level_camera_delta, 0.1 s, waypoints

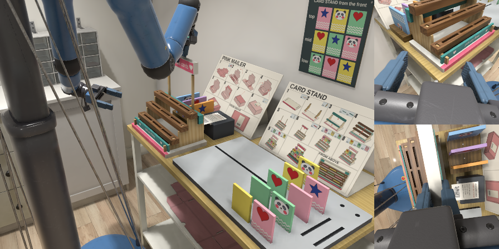R -32 328 1279, -17 94 29, 85 0 52, 19. L -338 547 1364, 95 25 -17, -23 19 -96, 94. Base. Camera 666, 0 44 90, 100 1 0

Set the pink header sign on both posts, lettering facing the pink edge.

R500500500500500500490 L500500500 B500499500
